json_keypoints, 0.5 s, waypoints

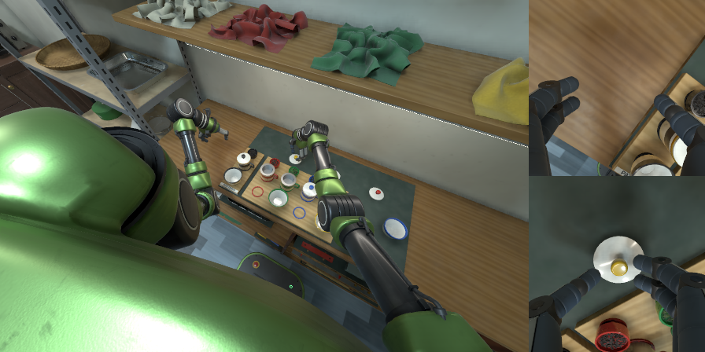R 670 166 899, -1 0 -100, -50 -86 0, 34, tips 0 -26 145, 12 25 147, -12 25 147. L 503 532 988, 27 15 -95, 50 -87 0, 79, tips 0 49 145, 12 -48 147, -12 -47 147. Base. Camera 94 36 1630, 45 25 -86, 49 -87 0
{"right": {"points": [671.0, 166.7, 1019.3, 684.0, 189.8, 899.2, 656.7, 143.0, 899.5], "thumb": [0.0, -26.0, 145.2], "index": [11.5, 25.3, 146.8], "middle": [-11.5, 25.2, 146.6]}, "left": {"points": [470.6, 513.8, 1102.2, 527.6, 489.1, 988.2, 477.8, 575.1, 988.0], "thumb": [0.0, 49.0, 145.2], "index": [11.5, -47.5, 146.8], "middle": [-11.5, -47.4, 146.7]}, "base": [0.0, 0.0, 0.000]}

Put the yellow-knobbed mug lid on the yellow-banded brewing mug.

{"right": {"points": [670.8, 166.3, 1005.5, 680.3, 183.4, 885.4, 660.1, 148.8, 885.6], "thumb": [0.0, -19.3, 144.3], "index": [11.5, 19.1, 145.9], "middle": [-11.5, 19.5, 145.8]}, "left": {"points": [470.6, 513.8, 1102.2, 527.8, 488.7, 988.1, 477.6, 575.5, 987.9], "thumb": [0.0, 49.5, 145.1], "index": [11.5, -47.9, 146.8], "middle": [-11.5, -48.7, 146.7]}, "base": [0.0, -0.1, 0.000]}
